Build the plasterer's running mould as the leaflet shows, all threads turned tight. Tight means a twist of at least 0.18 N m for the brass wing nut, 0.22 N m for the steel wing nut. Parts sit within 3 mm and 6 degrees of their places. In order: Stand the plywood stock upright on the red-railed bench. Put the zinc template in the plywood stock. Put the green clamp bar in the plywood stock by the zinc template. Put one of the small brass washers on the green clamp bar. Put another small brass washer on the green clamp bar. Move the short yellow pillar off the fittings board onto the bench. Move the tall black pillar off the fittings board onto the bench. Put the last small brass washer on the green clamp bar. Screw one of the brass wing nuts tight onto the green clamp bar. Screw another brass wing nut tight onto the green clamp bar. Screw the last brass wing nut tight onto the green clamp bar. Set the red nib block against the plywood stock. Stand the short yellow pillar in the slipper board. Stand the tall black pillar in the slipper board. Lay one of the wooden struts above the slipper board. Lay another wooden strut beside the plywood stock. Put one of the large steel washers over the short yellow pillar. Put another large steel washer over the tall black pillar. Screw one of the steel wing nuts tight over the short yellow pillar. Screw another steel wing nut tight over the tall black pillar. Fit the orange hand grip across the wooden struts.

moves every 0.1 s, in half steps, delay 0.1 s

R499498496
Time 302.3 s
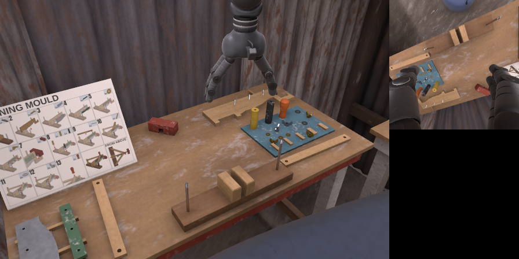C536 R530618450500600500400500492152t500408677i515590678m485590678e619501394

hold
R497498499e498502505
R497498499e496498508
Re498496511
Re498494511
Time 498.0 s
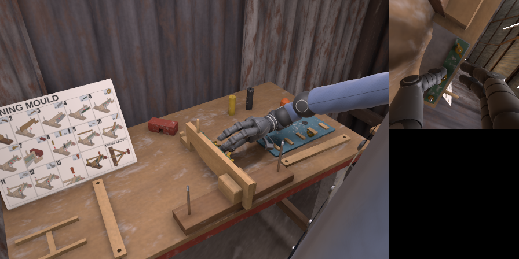C536 R520668456415503447521410462028t500472678i515523679m485522678e665595430

R491462511t500505499
R483472525
R479486531t500504499
R477502531
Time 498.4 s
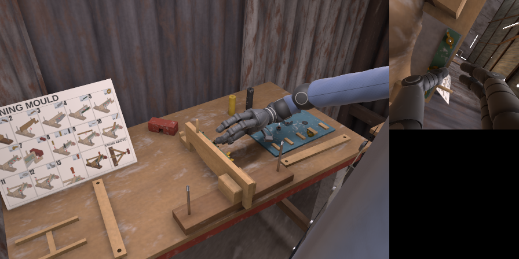C536 R517664462415503447521410462021t500479676i515523679m485523678e663594432

R481518525
R488532515t500497500
R496538501
R505536484t500495501
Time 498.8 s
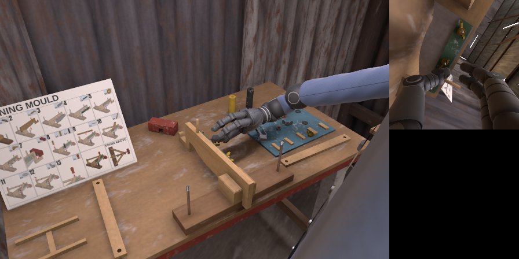C536 R515671465416502447521410462021t500479675i515523679m485522678e657597434

R514528472t500495502
R519512468t500495502
R516498471
R507492483
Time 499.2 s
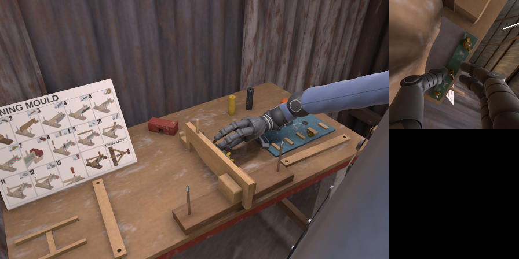C536 R518674460415502447521410462027t500473677i515523679m485523678e660598431

R502492499
R508496510t500502499
R514498516511500507500i500494500m500494500
R515502518546500529500i500494499
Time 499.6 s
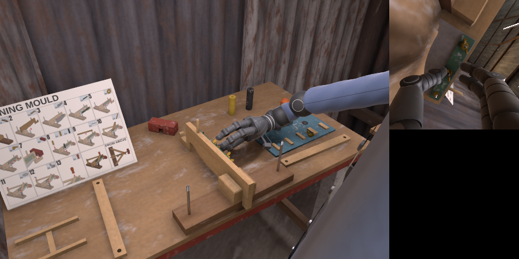C536 R520673462415502447523411460025t500474677i515522679m485521678e660597432

R508502516576498548500t500502499i500498499m500499499
R500500506589498556500t500503499i500500499m500500499
R493494498592500557500t500505500i500499500m500499500
R497492497590500558500e490480514
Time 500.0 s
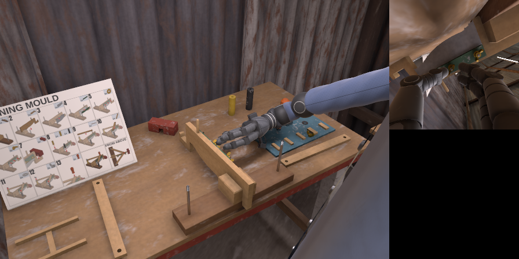C536 R520674464415503447549464420019t500477676i515518678m485519678e658593435

R501488496590498558500t500504500
R502488495589498556500t500501500
R503492490589500556500i500499500m500499500
R507496483590500558500
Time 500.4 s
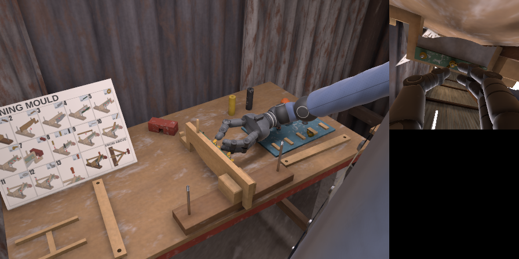C536 R521672463415503448546551427014t500480676i515517678m485517678e657587438

R509502482590500558500i500501500
R501508497592500557500i500499500
R493510509578498549500t500501500i500499500
R492506507546498529500i500499500
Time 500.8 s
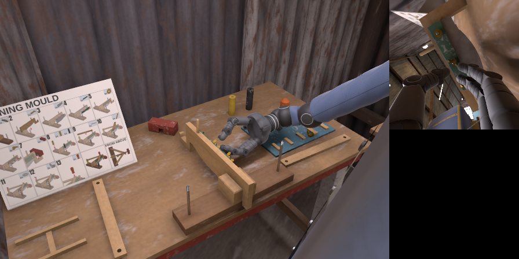C536 R521674463414502448520593471014t500480676i515516678m485517678e653585440

hold
Ri500501500
Ri500499500m500499500
R499496496497500497500i500499500
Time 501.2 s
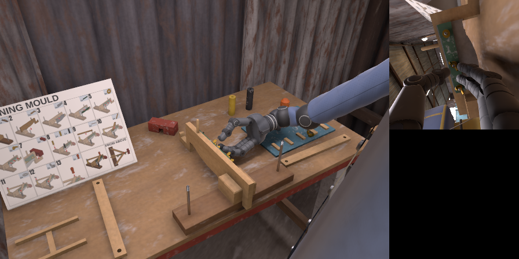C536 R521674463415502448517596476013t500480676i515516678m485516678e653585441

R497496497489500491500i500499500
R495494498479500488500t500502500i500501500m500501500
R489494493474500486500m500501500
R484494491478498486500
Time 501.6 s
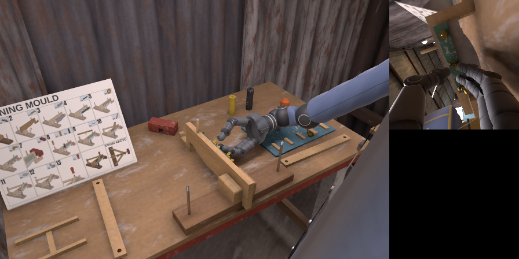C536 R520674463415502448524590464012t500482676i515516678m485516678e653586440

R483494489
R488496489489500491500
R494494494462502475500
R497492499435502459500
